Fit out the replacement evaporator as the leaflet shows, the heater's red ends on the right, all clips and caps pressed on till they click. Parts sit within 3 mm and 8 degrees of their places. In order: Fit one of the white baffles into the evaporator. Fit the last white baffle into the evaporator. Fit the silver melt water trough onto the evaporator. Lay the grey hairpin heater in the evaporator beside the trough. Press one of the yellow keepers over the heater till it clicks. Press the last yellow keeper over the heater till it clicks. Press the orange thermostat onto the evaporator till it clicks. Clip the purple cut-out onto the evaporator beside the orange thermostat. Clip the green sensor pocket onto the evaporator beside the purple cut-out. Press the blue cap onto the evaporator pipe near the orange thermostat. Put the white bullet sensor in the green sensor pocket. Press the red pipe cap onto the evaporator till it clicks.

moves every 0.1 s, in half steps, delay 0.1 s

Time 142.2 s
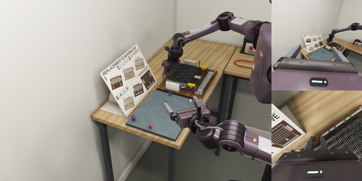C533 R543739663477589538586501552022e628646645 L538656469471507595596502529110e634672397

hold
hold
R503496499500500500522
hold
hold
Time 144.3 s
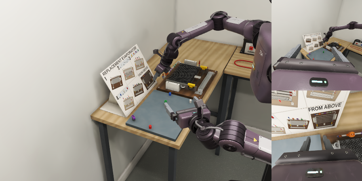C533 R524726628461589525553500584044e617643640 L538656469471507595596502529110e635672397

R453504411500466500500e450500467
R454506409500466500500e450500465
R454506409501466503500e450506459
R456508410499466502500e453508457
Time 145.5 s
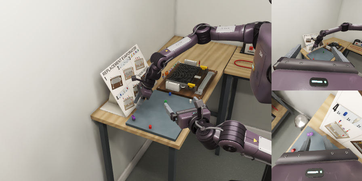C533 R491735567453588489476500597044e587648609 L538656469471507595596501529110e635672397

R483518461499484502500
R491514476499490502500
R497504491
hold
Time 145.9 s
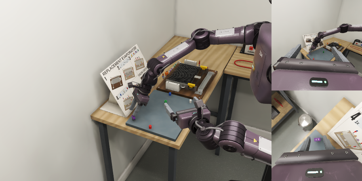C533 R487739558454587484466500594044e584651599 L538656469471507595596501529110e635672397

hold
hold
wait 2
R504500506
hold
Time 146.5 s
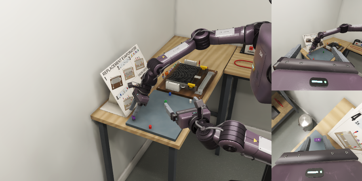C533 R487739558454587484466500594044e584651599 L538656469471507595596502529110e635672397

hold
hold
R504510501
R504522501
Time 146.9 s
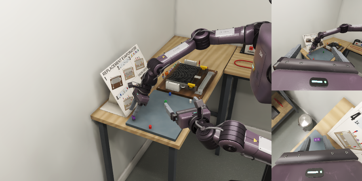C533 R487739559454587484466500594044e584651599 L538656469471507595596502529110e635672397

R506530502
R506530502501498498500
R504524501
R502516501
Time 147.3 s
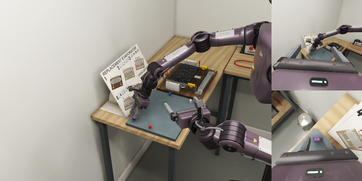C533 R487744559455588484466500594044e584654596 L538656469471507595596502529110e635672397

R503508503
hold
hold
R504498501499500502460
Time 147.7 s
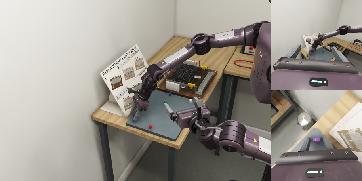C533 R487748559455588483465500594044e583656595 L538656469471507595596502529110e635672397

R504498501499500502460
R506498502500500500460
hold
R504496501500500500470
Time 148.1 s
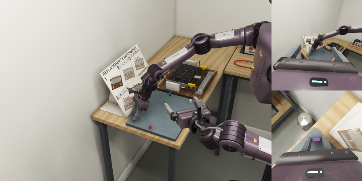C533 R487748559455588483465500594030e584656595 L538656469471507595596502529110e635672397

hold
R504496501
R506484506500502500500
R510468516500504500500
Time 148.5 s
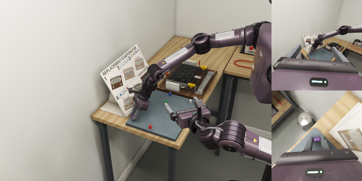C533 R487747559455588484465500594027e584655595 L538656469471507595596502529110e635672397

R519458533500506500500
R530456550498510499500
R539456569498514499500
R545458582500516500500
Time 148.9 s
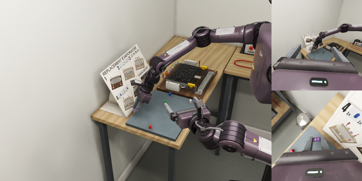C533 R492738567454588486472500596027e586651606 L538656469471507595596502529110e635672397

R549462587500518500500
R553468591500518500500
R552472593500518500500
R550476592500518500500
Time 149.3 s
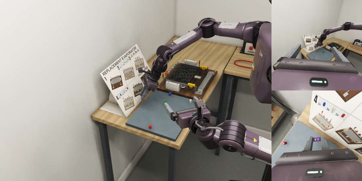C533 R502731587452587493485500599027e597646624 L538656469471507595596502529110e635672397

R551478594500518500500e555482551
R553480595500520500500e555482545
R553484595501520498500
R551486594500520500500
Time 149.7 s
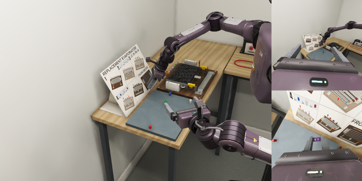C533 R513726607451587500500500600027e610642636 L538656469471507595596502529110e635672397

R553488595500520500500
R553490595500520500500
R553492595500518500500
R553494595500518500500
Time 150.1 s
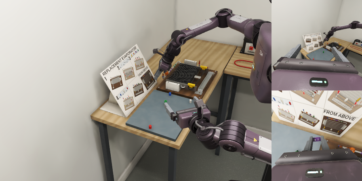C533 R524724628452587507515500599027e624640644 L538656469471507595596502529110e635672397

R553498595500520500500
R553502595500520500500
R554504593500520500500
R554508593500520500500
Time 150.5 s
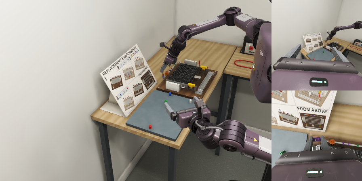C533 R535724649454587514529500596027e637640648 L538656469471507595596502529110e635672397

R553514591500520500500
R549520587500518500500
R545524576503516499500
R537528562502512501500
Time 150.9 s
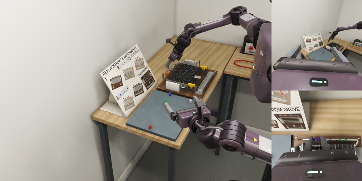C533 R546728669456588520542500591027e646640650 L538656469471507595596502529110e635672397

R528526545500510500500
R520522530500506500500
R510512514
R505502504500502500500
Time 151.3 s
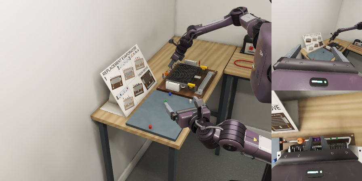C533 R551734678458588523548500588027e648641650 L538656469471507595596502529110e635672397

hold
R501498496
hold
hold
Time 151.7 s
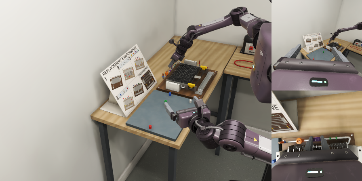C533 R551734678458588523549500587027e648641650 L538656469471507595596502529110e635672397

hold
R502498494
hold
hold
hold
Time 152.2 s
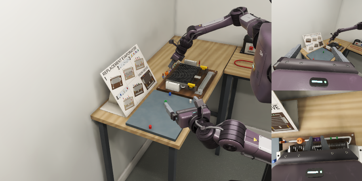C533 R551734678458588523548500587027e648641650 L538656469471507595596502529110e635672397

R502510501
R504520499
R503520499
R502516501e487496500
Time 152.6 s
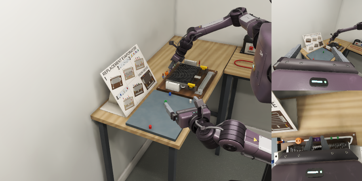C533 R552737678458588523548500587027e648642650 L538656469471507595596502529110e635672397

R500518500e482500498
R497518501499500497500
R497530501
R497540503497500495500
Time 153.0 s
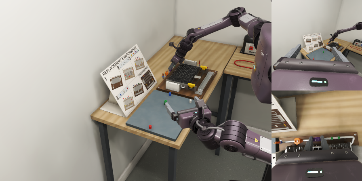C533 R551738678458588523549500587027e645642650 L539656469471507595596502529110e634672397

R497540503
hold
hold
hold
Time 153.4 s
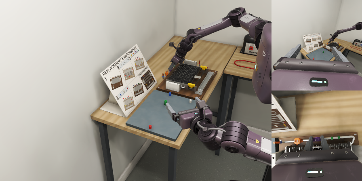C533 R552739678458588523549500587027e644642649 L540656468471507595596502529110e634672397

R499524502499500497500
R502510501500500500500
R500504500
R501500498
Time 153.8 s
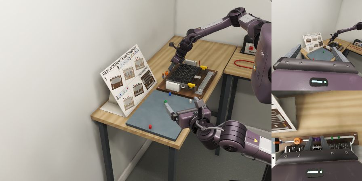C533 R552739678458588524549500587027e645642649 L538656469471507595596502529110e634672397

R501498498
hold
R501496498
hold
hold
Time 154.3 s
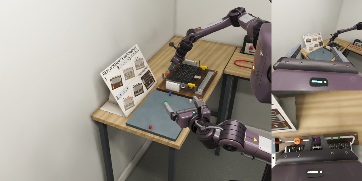C533 R552739678458588523549500587027e646642650 L538656469471507595596502529110e634672397

R501496498500500500511
hold
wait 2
R503496499
R504498499500500500500
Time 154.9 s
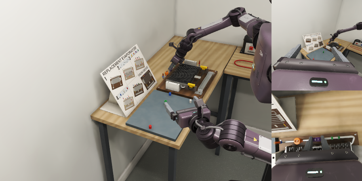C533 R551738678458588523549500587035e646642650 L538656470471507595596502529110e635672397

R504490499
R503470499
R499458483500498500500
R494462454500496500500
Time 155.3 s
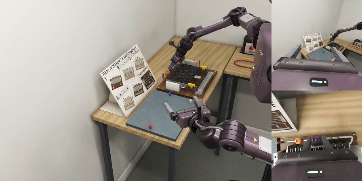C533 R551735678458588523549500587038e647641650 L538656469471507595596502529110e635672397

R488472427500494500500
R483482408501492498500
R482488400501492498500
R481496395498492499500
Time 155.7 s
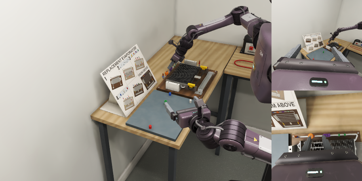C533 R549729664457588522545500589038e648640650 L538656469471507595596502529110e635672397

R483500396498492499500
R483502398498492499500e456498494
R483504398501492498500
R480506399501492498500
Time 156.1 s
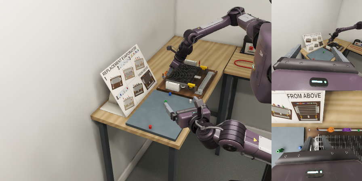C533 R545729644457588519540500592038e642640649 L538656469471507595596502529110e635672397

R483512398498492499500
R483512398498490499500
R484514400500490500500
R485518403501492498500e429510473
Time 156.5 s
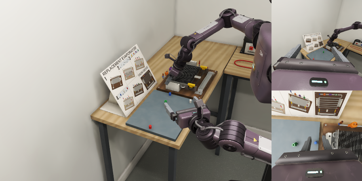C533 R540731619457589515533500594038e630642646 L538656469471507595596502529110e635672397

R485520409499492497500
R485520422498494499500
R491524436500496500500
R494522454500496500500
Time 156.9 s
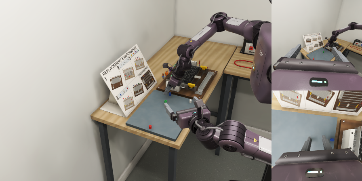C533 R536736599457589513528500596038e616645640 L538656469471507595596501529110e635672397

R497516472
hold
hold
hold
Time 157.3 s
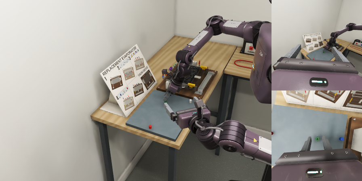C533 R535739591457589512526499597038e611647636 L538656469471507595596502529110e635672397

hold
hold
R503500505
hold
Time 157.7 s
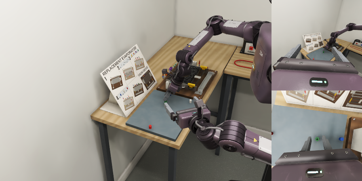C533 R535739592457589512526500597038e611647636 L538656469471507595596502529110e635672397

hold
hold
R502510501500498500494
R502520501
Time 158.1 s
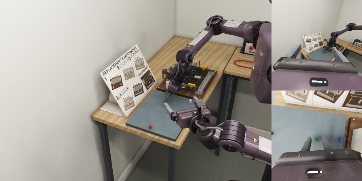C533 R535740592457589512526500597038e612647636 L538656469471507595596502529110e635672397

R503526499
R503526499
R504522501
R503516503
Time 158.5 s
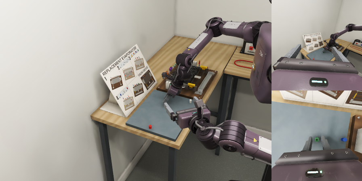C533 R535745592457589512525499597032e611650635 L538656469471507595596502529110e635672397

R502508501
hold
hold
hold
R502498501499500502468
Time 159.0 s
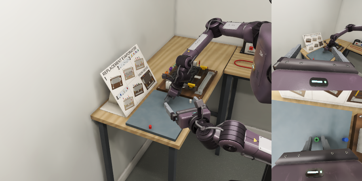C533 R535747592457589512525500597032e611651635 L538656469471507595596502529110e635672397

hold
hold
hold
hold
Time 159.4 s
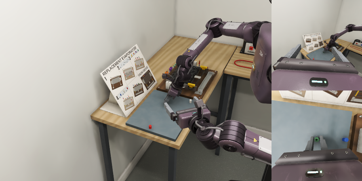C533 R535747592456589512525500597016e611651635 L538656469471507595596502529110e635672397

hold
R503490503
R504476508
R505460518500498500500
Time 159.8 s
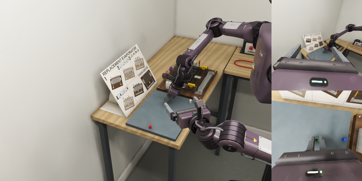C533 R535747592456589512525500597015e611650636 L538656469471507595596502529110e635672397

R510450533500496500500
R517448552498492499500e545464531
R519450571498488499500
R523456585500486500500
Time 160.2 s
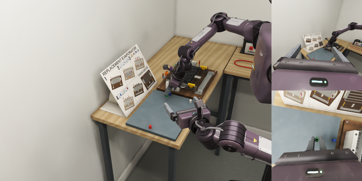C533 R537735601456589509521500598015e618645641 L538656469471507595596502529110e635672397

R525464592500486500500
R524470596500486500500
R525476598500486500500
R525482598500484500500
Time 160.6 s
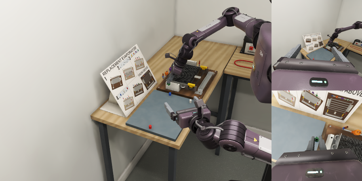C533 R542728621455589504510500599015e635640648 L538656469471507595596502529110e635672397

R525486598500484500500
R525488598500486500500
R527492599502486501500
R527498599502484501500
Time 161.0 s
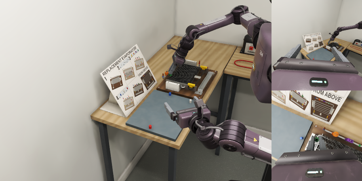C533 R547725643455589499498500600015e648639650 L538656469471507595596502529110e635672397

R527500597500484500500
R525502597500484500500
R525506598500484500500
R525510597500486500500
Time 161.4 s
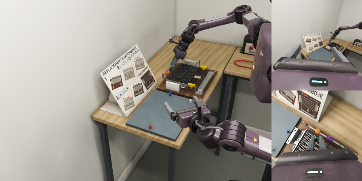C533 R553726665455589493486500599015e653639650 L538656469471507595596502529110e635672397

R527514593502486501500
R523518583502486501500
R520522574502488501500e451504495
R517522558502492501500
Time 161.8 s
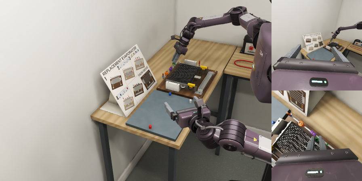C533 R558730685456589488475500597015e647640650 L538656470471507595596502529110e635672397

R512516542502494501500
R509514524501496498500
R506506508
hold
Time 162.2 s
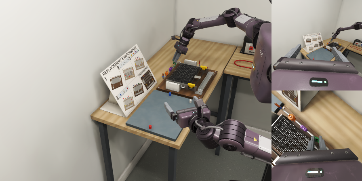C533 R559734693457589487471500596015e639642648 L538656470471507595596502529110e635672397

hold
hold
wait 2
R501498496
R502498494
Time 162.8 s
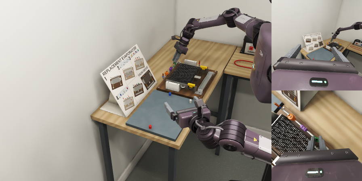C533 R560734693457589487471500596015e638642648 L538656470471507595596502529110e635672397

hold
hold
hold
R503506497499500502500
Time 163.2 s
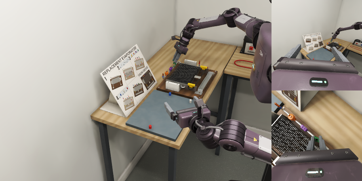C533 R560734693457589487471500596015e639642648 L538656469471507595596502529110e635672397

R503516497499498502500
R503518497
R503516497
R501516498
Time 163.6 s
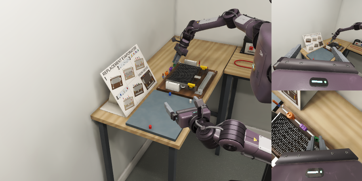C533 R560737692457589486470500596015e638643648 L538656470471507595596502529110e635672397

R499516496
R499524496501500496500
R497532495
hold
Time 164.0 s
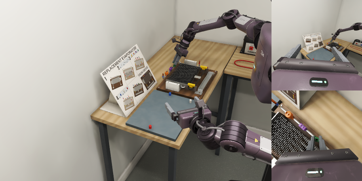C533 R560738692456589487471499596015e637644648 L539656469471507595596502529110e634672397

hold
hold
hold
R499518496501500498500
R501508496500500500500
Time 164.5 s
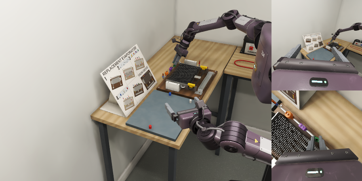C533 R560738692456589487471499596015e636645648 L539656468471507595596502529110e634672397

R501502496
R501498496
R501496496
R501494496499500502500
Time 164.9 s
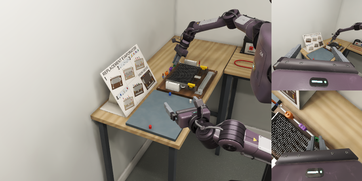C533 R560738692456589487471500596015e638644648 L538656470471507595596502529110e634672397

hold
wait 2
R501492496
hold
hold
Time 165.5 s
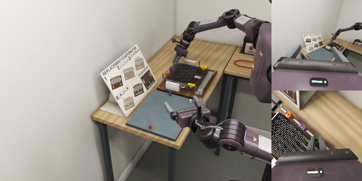C533 R560738692456589487471500596015e639644648 L538656470471507595596502529110e635672397

R503492497501500503516
hold
R503492497500500500500
hold
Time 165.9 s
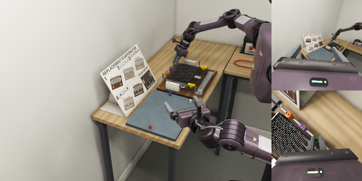C533 R560738692456589487471499596015e640643649 L538656470471507595596502529110e635672397

hold
hold
R503490499
R501472498
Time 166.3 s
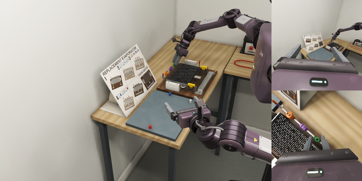C533 R560737692456589487471499596031e639643648 L538656469471507595596502529110e635672397

R499460483500504500500
R495458456500508500500
R490462434500512500500
R485468417500516500500
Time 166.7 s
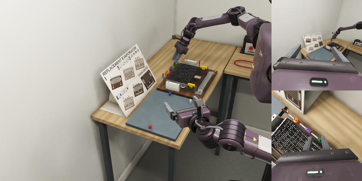C533 R559729687455589489475499597031e645640650 L538656470471507595596502529110e635672397

R482476408501518498500
R481484403499520497500
R479488403498520499500
R481494403500518500500
